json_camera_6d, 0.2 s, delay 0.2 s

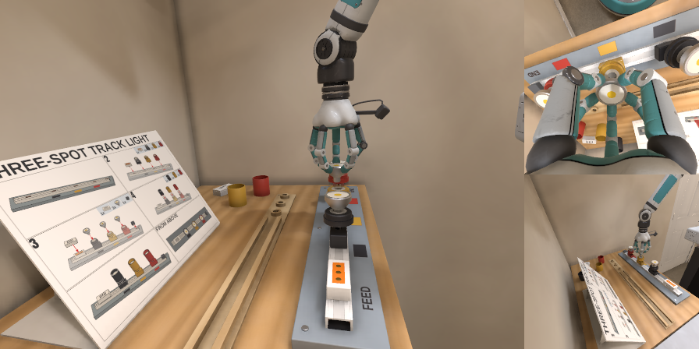R 174 -22 674, 8 96 25, -99 9 -5, 42, tips 0 -29 145, 27 -9 146, 17 23 145, -17 24 146, -28 -8 146. Base. Camera 318, -8 -97 -25
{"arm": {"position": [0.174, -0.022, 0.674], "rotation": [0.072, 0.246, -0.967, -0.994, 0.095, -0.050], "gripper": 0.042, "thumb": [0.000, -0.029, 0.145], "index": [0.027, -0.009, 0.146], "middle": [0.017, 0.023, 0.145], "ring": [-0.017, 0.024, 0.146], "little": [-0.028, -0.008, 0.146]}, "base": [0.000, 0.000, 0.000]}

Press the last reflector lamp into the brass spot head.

{"arm": {"position": [0.177, -0.013, 0.673], "rotation": [0.071, 0.241, -0.968, -0.994, 0.097, -0.049], "gripper": 0.027, "thumb": [0.000, 0.007, 0.121], "index": [-0.018, 0.006, 0.106], "middle": [-0.011, -0.015, 0.106], "ring": [0.010, -0.016, 0.105], "little": [0.018, 0.004, 0.106]}, "base": [0.000, 0.000, 0.000]}
